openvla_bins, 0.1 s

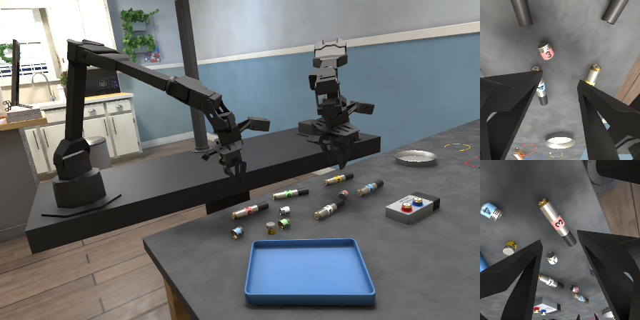R -4 53 794, 29 90 33, -21 -28 94, 40. L 253 5 844, 25 88 41, -33 -32 89, 40. Camera 370, -10 -95 -29

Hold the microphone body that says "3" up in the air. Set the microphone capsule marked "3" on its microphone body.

131 137 130 125 110 119 155 131 136 127 124 99 114 154
